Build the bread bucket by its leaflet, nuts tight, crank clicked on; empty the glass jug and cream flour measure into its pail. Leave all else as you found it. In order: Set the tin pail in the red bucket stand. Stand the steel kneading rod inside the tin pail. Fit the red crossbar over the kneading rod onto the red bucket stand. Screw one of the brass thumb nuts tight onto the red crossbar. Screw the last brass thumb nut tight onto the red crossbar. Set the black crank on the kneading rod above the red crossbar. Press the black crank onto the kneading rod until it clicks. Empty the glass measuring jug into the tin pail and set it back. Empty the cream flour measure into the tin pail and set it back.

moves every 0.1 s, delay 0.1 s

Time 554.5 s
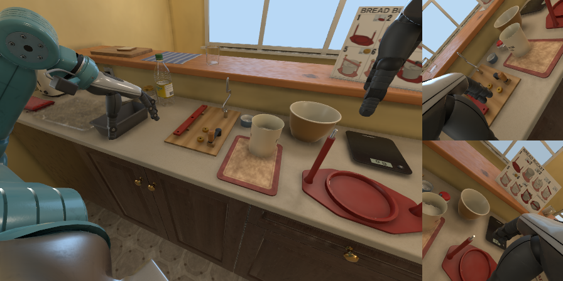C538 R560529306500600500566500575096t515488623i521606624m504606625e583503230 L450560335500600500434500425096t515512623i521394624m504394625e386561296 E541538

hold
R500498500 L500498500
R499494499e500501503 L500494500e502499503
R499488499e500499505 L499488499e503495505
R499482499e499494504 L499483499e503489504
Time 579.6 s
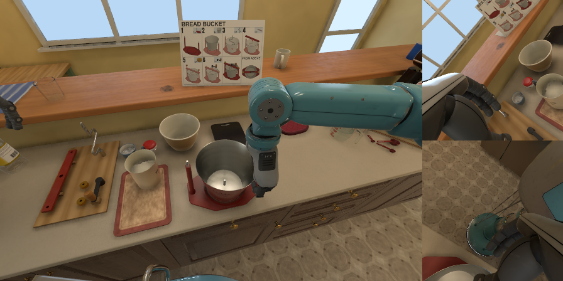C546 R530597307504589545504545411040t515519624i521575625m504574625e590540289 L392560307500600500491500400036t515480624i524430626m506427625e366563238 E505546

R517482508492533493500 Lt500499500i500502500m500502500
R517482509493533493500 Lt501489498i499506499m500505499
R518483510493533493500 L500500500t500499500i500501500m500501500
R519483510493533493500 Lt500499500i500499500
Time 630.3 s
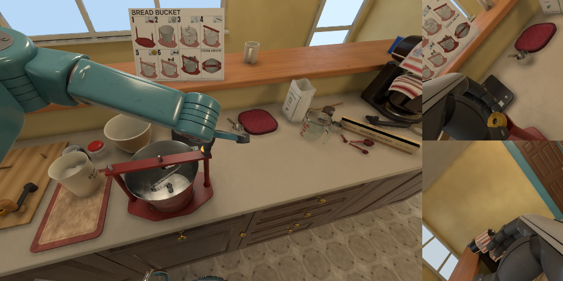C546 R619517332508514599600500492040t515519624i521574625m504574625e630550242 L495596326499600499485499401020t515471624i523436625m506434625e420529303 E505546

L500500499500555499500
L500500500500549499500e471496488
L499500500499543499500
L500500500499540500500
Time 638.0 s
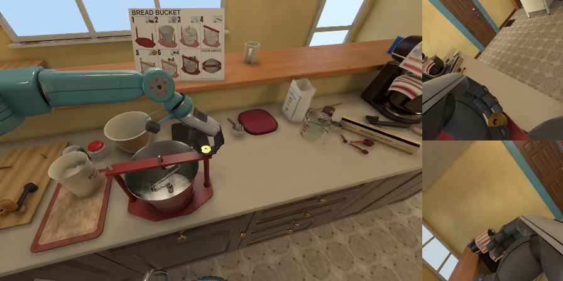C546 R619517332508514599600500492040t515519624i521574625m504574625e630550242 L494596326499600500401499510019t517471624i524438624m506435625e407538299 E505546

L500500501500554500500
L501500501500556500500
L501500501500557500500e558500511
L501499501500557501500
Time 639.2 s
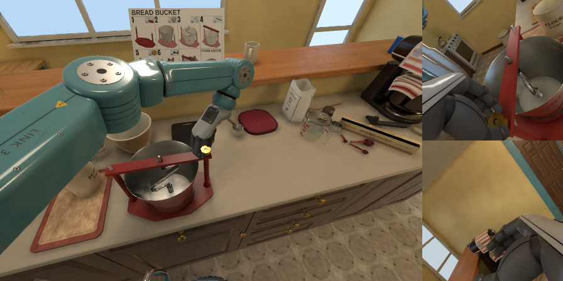C546 R619517332508514599600500491040t515519624i521574625m504574625e630550242 L494596327501600500564500577019t517470624i524437625m507435625e458538303 E505546

hold
hold
Lt498488497i499505499m500507498
L501498499t499500500i500501500m500501500
Lt500501500i500499500m500499500
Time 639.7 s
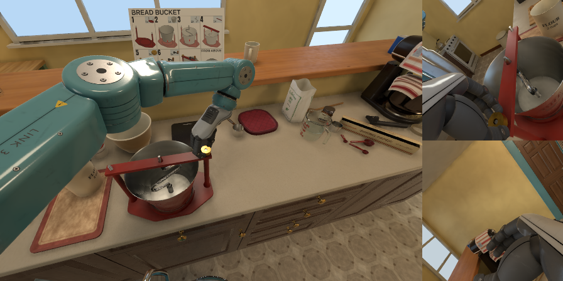C546 R619517332508514599600500492040t515519624i521574625m504574625e630550242 L494596327501600500565500576021t517471624i525437625m507435626e458538303 E505546

Lt500501500i500498500m500498500
Lt500501499m500498499
Lt499502500i500497500m500497500
Lt498504500i499495500m500496500
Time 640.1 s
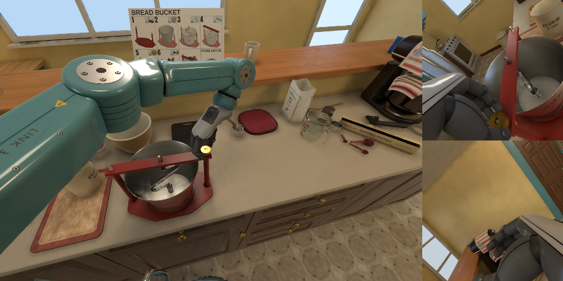C546 R619517332508514599600500492040t515519624i521574625m504574625e630550242 L494596327501600500565499576025t518473624i525434625m507433625e458538303 E505546

Lt498504500i499494500
Lt498503500i499497500
hold
L500500500501488500500
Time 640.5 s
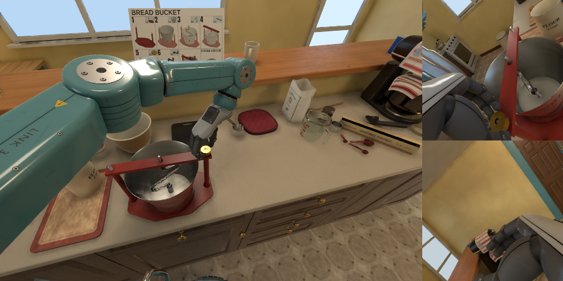C546 R619517332508514599600500492040t515519624i521574625m504574625e630550242 L494596327501600500565499576033t516477624i524429625m507429626e458538303 E505546

L500500500501467500500
L499500500500451500500
L499500500499445500500e466504506
L499500499499445500500
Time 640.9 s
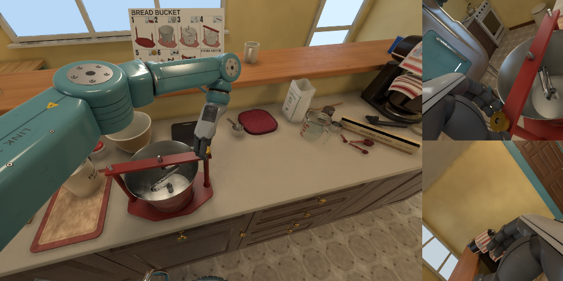C546 R619517332508514599600500492040t515519624i521574625m504574625e630550242 L494596327500600501521499598033t515477624i524430625m507429626e453540305 E505546

L499500499500445500500
L500500499500444499500
L500500499500444499500e441496494
L500499499500444499500
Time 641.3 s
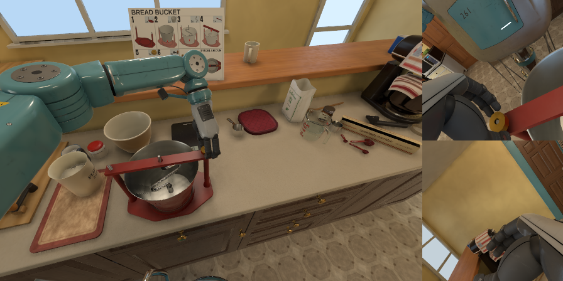C546 R619517332508514599600500492040t515519624i521574625m504574625e630550242 L494596327499600501436498577033t515478624i524430625m507429626e427540305 E505546

L500499499500445499500e448486486
L500500499500447499500
Re500499500 L500499499500450499500e470473486
L501500499500454499500
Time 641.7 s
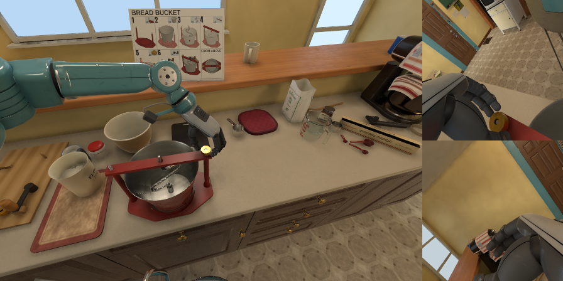C546 R619518333508514599600500492040t515519624i521574625m504574625e630550242 L494596327498600500401498511033t515478624i524430625m507429626e410532300 E505546

L501500499501462499500
L501500499500468499500e507461492
L500499500500471499500e511465493
L500500499499471500500e508480496
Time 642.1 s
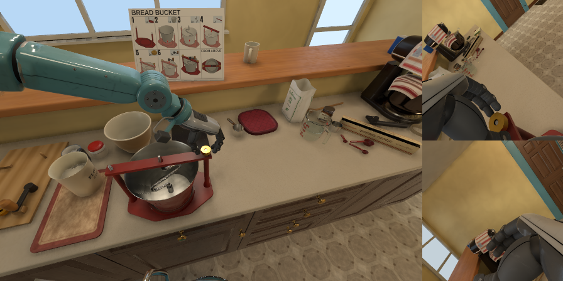C546 R619517332508514599600500492040t515519624i521574625m504574625e630550242 L494596326499600500406499467033t515478624i524430625m507429626e410520297 E505546

L501500499499469500500e500502501
L501500500500466500500e497520506
L500499502501463500500e501527509
L500499502501456500500
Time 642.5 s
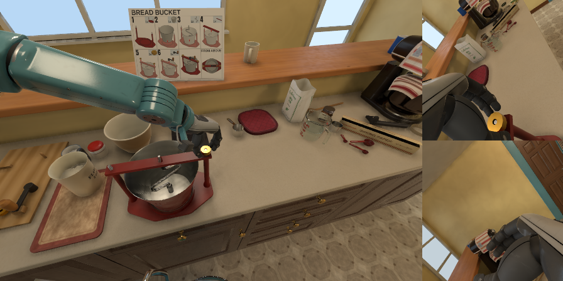C546 R619517332508514599600500492040t515519624i521574625m504574625e630550242 L495596326499600499430498429033t515478624i524430625m507429626e411519297 E505546

L501500501501449500500
L502500501501445500500e543501513
L502500501500445500500t500498501i500502501m500504500e548500511
L500500501500444500500t500493501i500507501m500506500
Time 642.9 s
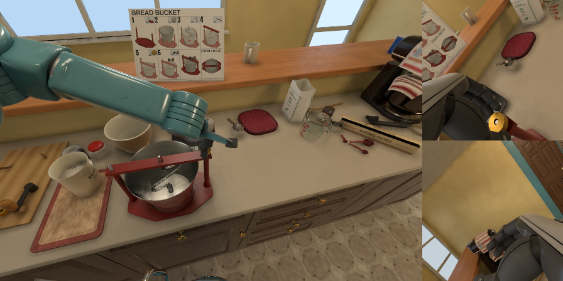C546 R619518333509514599600500491040t515519624i521574625m504574625e630550242 L495596327501600499505499400033t515477624i524430625m507429626e426524303 E505546

L500501500500448501500t500489500i500510500e548504505
L500501499500466501500t500495500i500507500m500506500
L500501499500490501500t501496499i500503499m499504499
L500501499500520500500t502487496i499507497m499509496
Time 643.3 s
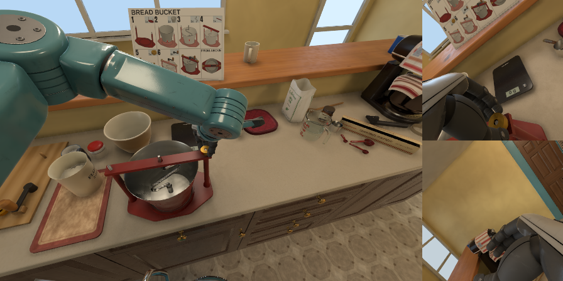C546 R619517332508514599600500491040t515519624i521574625m504574625e630550242 L495595327501600500551499414023t514473625i524436626m507433627e437525304 E505546

L500501499499543500500t503477492i498511496m499513494
L500501498500553500500t503474491i498512496m499514494e455494493
L500500498500555500500t501475491i498512496
L500500499500556500500
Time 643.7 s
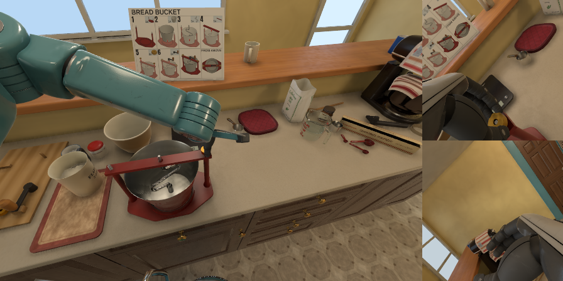C546 R619517332508514599600500492040t515519624i521574625m504574625e630550242 L495595327500600500495500400019t517470624i524437625m506434625e427523303 E505546

L499500499499555500500e460502488
L499500499499548500500e472496489
L499500499500541500500e485490491
L499500500500537499500
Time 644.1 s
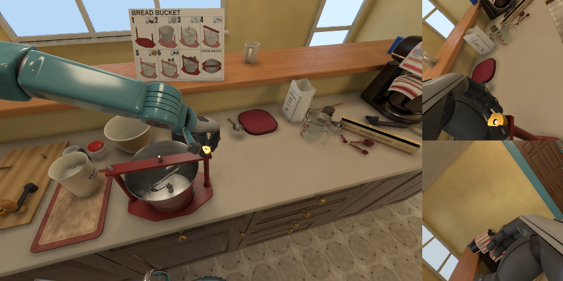C546 R619517332508514599600500492040t515519624i521574625m504574625e630550242 L495596326499600499429499429019t517470624i524438625m505435625e410524298 E505546

L499500501499535499500
L500500501500534500500e492521502
L500500501501533500500t499476491e493537506
L500500501500537500500e498550507
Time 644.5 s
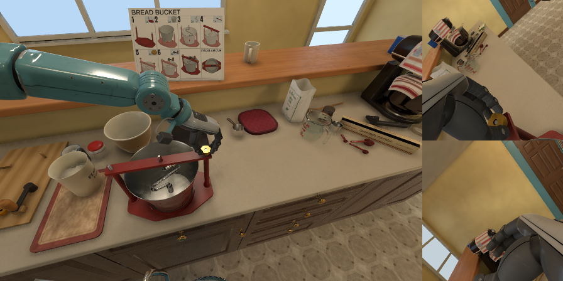C546 R619517332508514599600500492040t515519624i521574625m504574625e630550242 L494596326499600500404499472019t517470624i524438625m505435625e407525297 E505546

L500500501500543500500e510547509
L500500501500548500500
L500500501500553500500
L501500501500555500500t497476491
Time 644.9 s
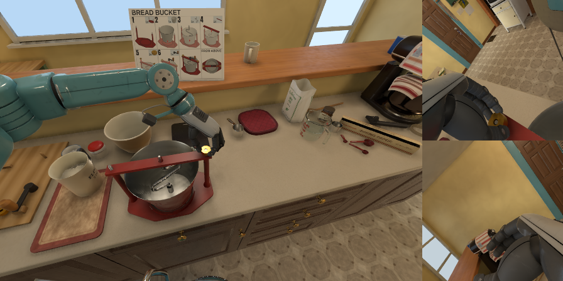C546 R619517332508514599600500492040t515519624i521574625m504574625e630550242 L494596326499600500406499533019t517470624i524438625m505435625e410543301 E505546

L501500501500556500500e554504513
L501500501500557501500
L502500501501557501500e561492506
L502499501501556501500
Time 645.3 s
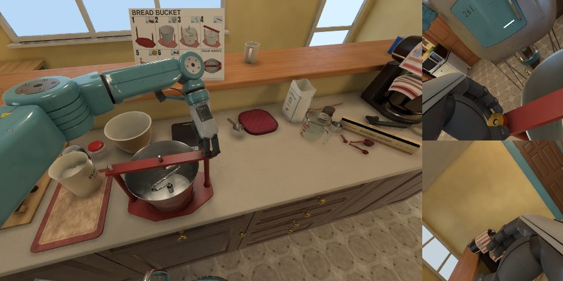C546 R619517332509514599600500491040t515519624i521574625m504574625e630550242 L494596327501600500467500595019t517470624i524438625m505435625e436545306 E505546

L502499500501556501500
L502499500500556501500e547489494
L503499500500557502500e541480492
L503499499501548502500e527479493
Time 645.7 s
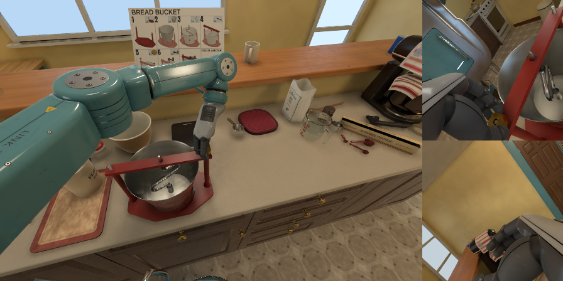C546 R619517332509514599600500491040t515519624i521574625m504574625e630550242 L494596327502600500535499594019t517470624i524438625m505435625e451542305 E505546

L502499499501528501500
Lt496476491m501513494
hold
hold
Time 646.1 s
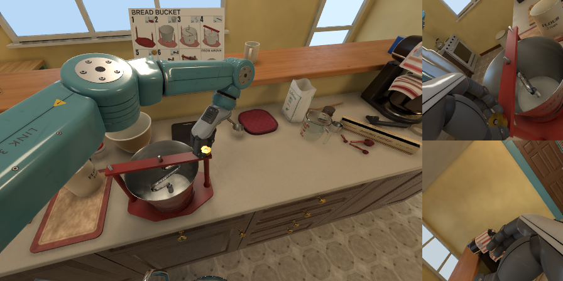C546 R619517332508514599600500492040t515519624i521574625m504574625e630550242 L494596327501600500565499576019t516470624i524438625m506435625e458537303 E505546

Lt497479493i498510497m500512496
Lt499491498i499504499m500505499
L502498498t501500500i500499500m499500500
Lt501501500i500499500m499499500
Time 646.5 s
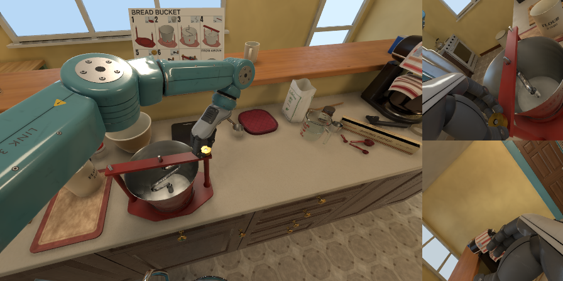C546 R619517332508514599600500492040t515519624i521574625m504574625e630550242 L494596327501600500565499576021t516471624i524437625m507433626e458537303 E505546

Lt500501500i500498500m499499500
L501499499t499502500i500498500m500498500
Lt499504499i499496499m500496499
Lt499505499i499494499m500496499
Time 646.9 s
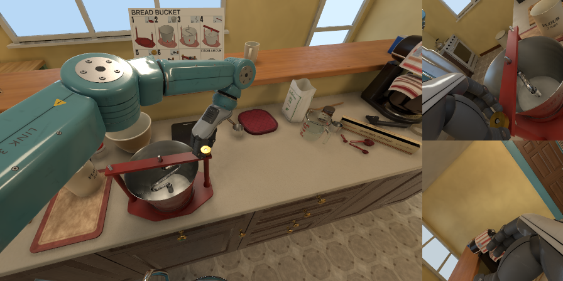C546 R619517332508514599600500492040t515519624i521574625m504574625e630550242 L494596327501600500565499576027t516474624i525434625m506431626e458537303 E505546

Lt499504500i499494500m500498500
Lt499502500i500497500
L500500500500499501500
L500500500500482500500i500501500
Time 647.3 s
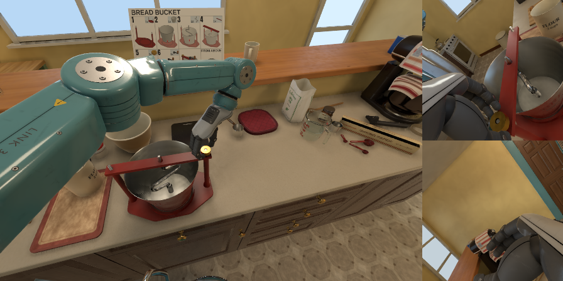C546 R619517332508514599600500492040t515519624i521574625m504574625e630550242 L494595327500600501565499576034t515478624i524429625m506429626e458537303 E505546

L499500500500461500500
L498500500500448500500
L499500500500445500500e461504506
L500500499500444500500
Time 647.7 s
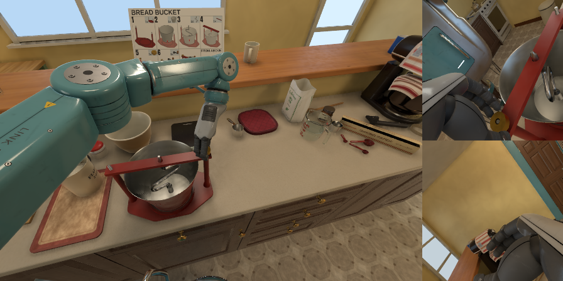C546 R619517332508514599600500492040t515519624i521574625m504574625e630550242 L494595327500600501515499599033t515477624i524429625m506429626e452540305 E505546

L500500499500444500500
L499500499500445499500
L499500499500445499500e442495493
L500499499500444499500
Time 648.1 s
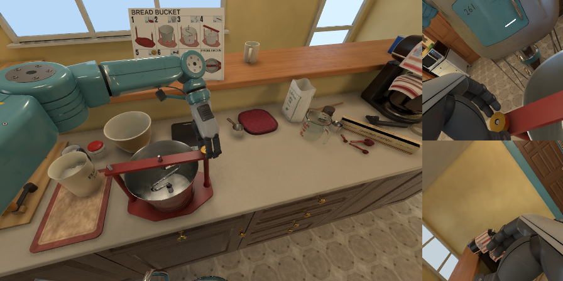C546 R619517332508514599600500492040t515519624i521574625m504574625e630550242 L494596327499600501439498580033t515477624i524429625m506429626e431540306 E505546

L501499499500444499500e451485486
L501500499500448499500
L500500500500451499500e474470486
L500500500501457499500
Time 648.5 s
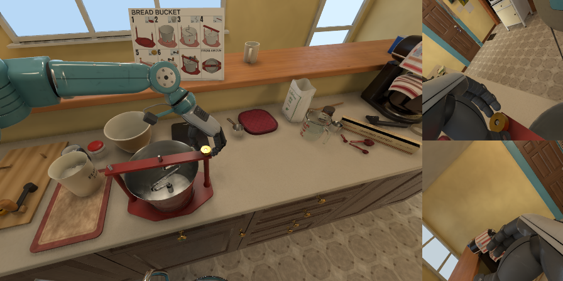C546 R619517332508514599600500492040t515519624i521574625m504574625e630550242 L494596326498600500401498514033t515477624i524429625m506429626e412535301 E505546

L501499499501464499500
L501500498500469499500
L500500499499471499500
L500500499499471500500e506485497
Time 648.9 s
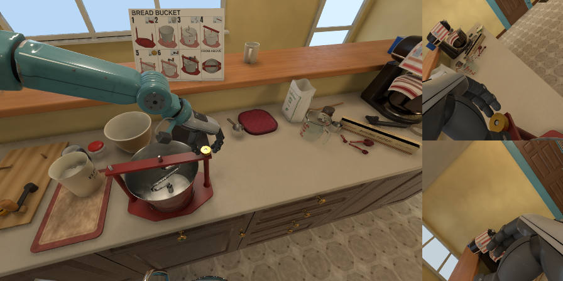C546 R619518332508514599600500492040t515519624i521574625m504574625e630550242 L494596326499600500409499459033t515477624i524429625m506429626e411516296 E505546

L501500499500468500500e498508502
L501500501500466500500e497524507
L500499503501462500500e502524509
L500499502501454500500
